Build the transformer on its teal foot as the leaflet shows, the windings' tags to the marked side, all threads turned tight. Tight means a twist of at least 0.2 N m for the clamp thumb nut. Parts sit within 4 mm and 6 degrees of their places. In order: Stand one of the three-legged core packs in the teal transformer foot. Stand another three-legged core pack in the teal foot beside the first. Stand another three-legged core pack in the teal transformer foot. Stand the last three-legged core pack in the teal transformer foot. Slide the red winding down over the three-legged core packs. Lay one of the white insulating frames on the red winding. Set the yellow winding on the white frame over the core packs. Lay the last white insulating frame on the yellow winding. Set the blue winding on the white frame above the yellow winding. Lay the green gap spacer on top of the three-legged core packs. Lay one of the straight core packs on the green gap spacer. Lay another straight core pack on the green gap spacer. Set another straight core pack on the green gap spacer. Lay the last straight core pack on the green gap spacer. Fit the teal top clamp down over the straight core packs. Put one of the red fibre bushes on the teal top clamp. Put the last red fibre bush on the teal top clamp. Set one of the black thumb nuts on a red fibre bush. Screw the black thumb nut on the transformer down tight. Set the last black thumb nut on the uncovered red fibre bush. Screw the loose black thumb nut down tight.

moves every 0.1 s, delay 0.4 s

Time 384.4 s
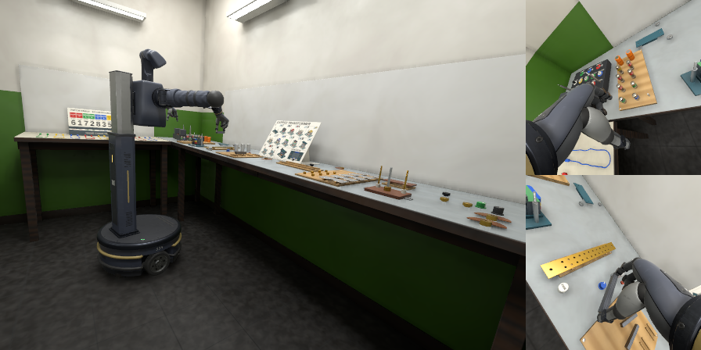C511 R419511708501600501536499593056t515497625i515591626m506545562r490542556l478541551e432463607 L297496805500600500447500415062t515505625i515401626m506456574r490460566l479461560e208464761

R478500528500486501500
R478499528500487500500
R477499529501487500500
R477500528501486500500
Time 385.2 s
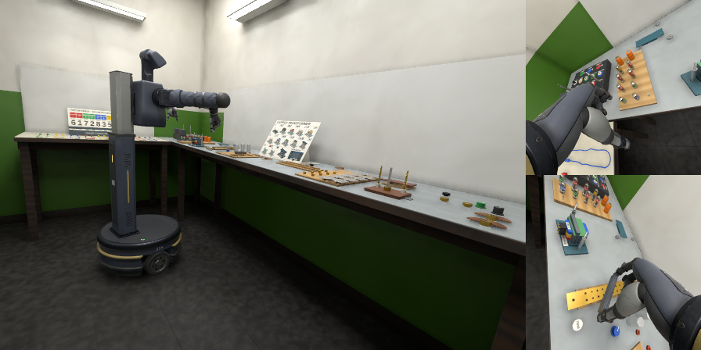C511 R401510732500600501498499600056t515497625i515591626m506545562r490543556l478541551e436462635 L297496805500600500447500415062t515505625i515401626m506456574r490460566l479461560e208464761

R477499529501486500500
R478500528501486500500
R478500528500487500500
R477499528500487500500
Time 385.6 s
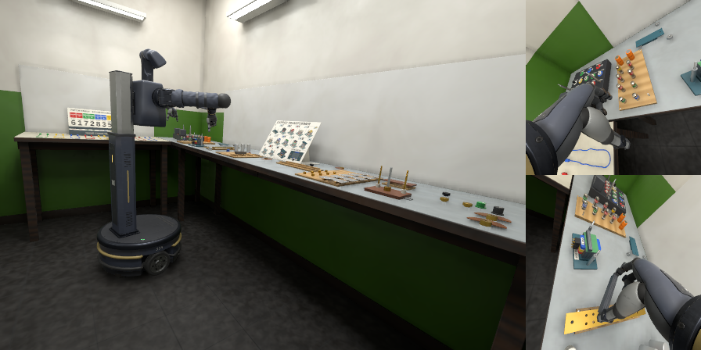C511 R391510744500600501478499598056t515497625i515591626m506545562r490543556l478541551e433461650 L297497805500600500447500415062t515505625i515401626m506456574r490460566l479461560e208464761

R477499528501486500500
R477500528501486500500e483505532
R478500528500487500500e481504533
R478502528500487500500e478505533
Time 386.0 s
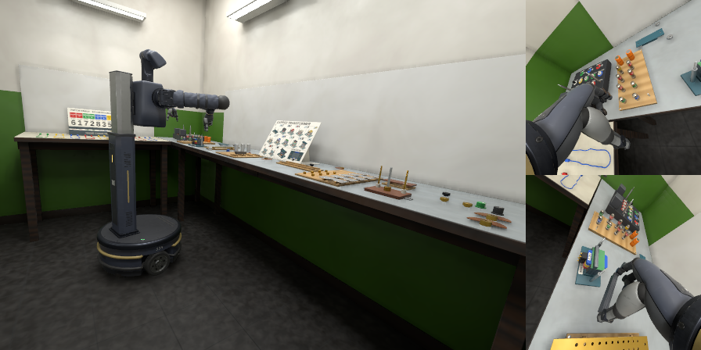C511 R382510756500600501459499591056t515497625i515591626m506545562r490543556l478541551e428463665 L297496805500600500447500415062t515505625i515401626m506456574r490460566l479461560e208464761

R478505527500487500500e476507532
R479506525501488500500
R486509517501491500500
R493511508
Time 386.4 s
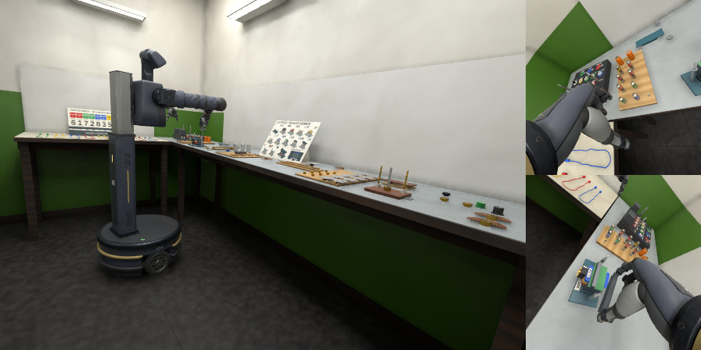C511 R371511770500600500439499579056t515497625i515591626m506545562r490543556l478541551e420466680 L297496805500600500447500415062t515505625i515401626m506456574r490460566l479461560e208464761

hold
R500502500
hold
R500500500
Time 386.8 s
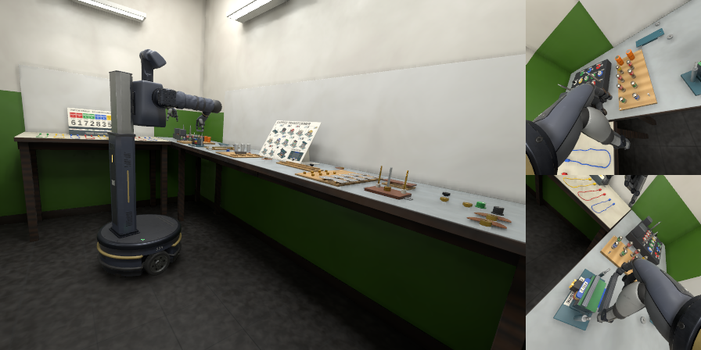C511 R365514778499600500429499570056t515497625i515591626m506545562r490543556l478541551e413469689 L297496805500600500447500415062t515505625i515401626m506456574r490460566l479461560e208464761

hold
hold
hold
R500505501
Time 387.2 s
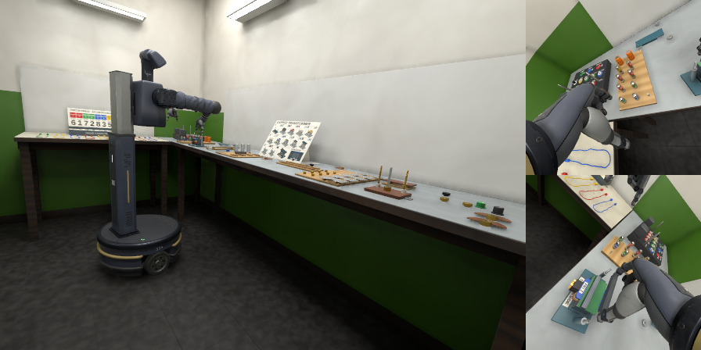C511 R364516778499600501429499571056t515497625i515591626m506545562r490543556l478541551e412470689 L297496805500600500447500415062t515505625i515401626m506456574r490460566l479461560e208464761

R499512502500500501500
R499522501
R500526500
R500522500t502516502
R500514500
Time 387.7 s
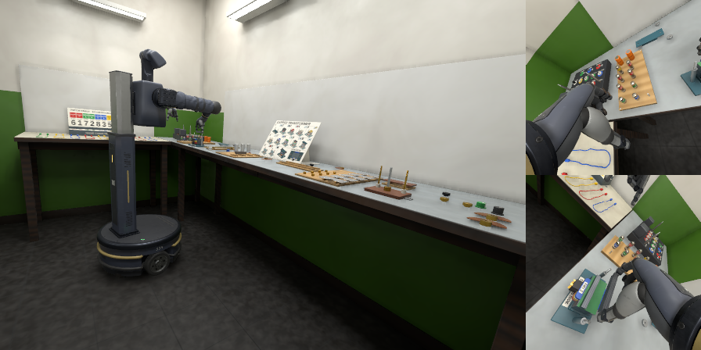C511 R365517778499600501429499571056t515497625i515591626m506545562r490543556l478541551e412471689 L297496805500600500447500415062t515505625i515401626m506456574r490460566l479461560e208464761

hold
hold
hold
hold
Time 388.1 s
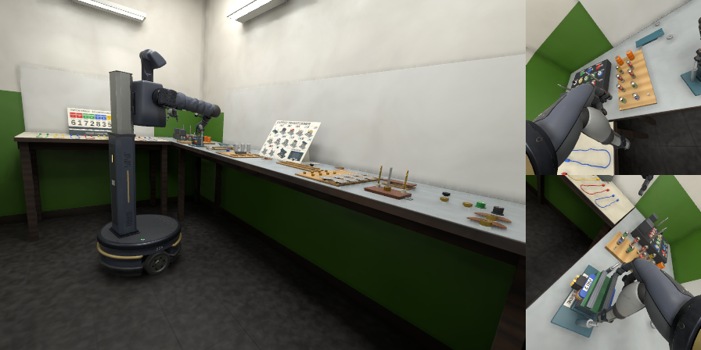C511 R364527779498600501429498571056t516497625i515590626m506545562r490543556l478541551e411477689 L297496805500600500447500415062t515505625i515401626m506456574r490460566l479461560e208464761

R500500500t499512501i500487500
Rt500504501i500496501
Rt500499500i500501500
Rt500498500i500502500
Rt500498500i500503500
